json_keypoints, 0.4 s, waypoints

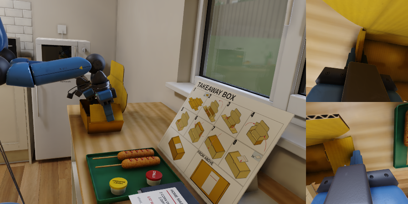R 572 -168 86, 27 -1 -96, 1 -100 1, 0. L 571 151 26, 46 1 -89, 1 -100 0, 14. Base. Camera 373 -1096 417, 36 89 -26, 93 -36 7
{"right": {"points": [538.7, -167.5, 201.7, 571.4, -158.4, 86.2, 571.6, -178.4, 86.4]}, "left": {"points": [516.1, 149.6, 132.7, 571.1, 133.8, 25.9, 570.8, 167.5, 26.0]}, "base": [0.0, 0.0, 0.000]}

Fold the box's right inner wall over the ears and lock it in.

{"right": {"points": [535.9, -161.2, 202.2, 571.8, -131.1, 87.7, 572.7, -191.1, 87.9]}, "left": {"points": [513.6, 150.9, 119.8, 569.8, 136.5, 13.7, 569.7, 165.9, 13.7]}}
